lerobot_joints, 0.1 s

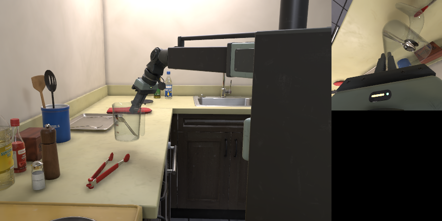R joints -83 280 16 -64 157, 102 913 164, -19 47 -86, -97 -23 9, 8. Torso joints 795. Camera -654 -128 410, 66 73 -19, 74 -67 0
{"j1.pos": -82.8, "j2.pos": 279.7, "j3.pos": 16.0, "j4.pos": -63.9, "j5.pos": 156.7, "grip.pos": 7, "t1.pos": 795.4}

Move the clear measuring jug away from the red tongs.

{"j1.pos": -82.0, "j2.pos": 314.7, "j3.pos": 14.6, "j4.pos": -62.9, "j5.pos": 160.1, "grip.pos": 0, "t1.pos": 795.5}
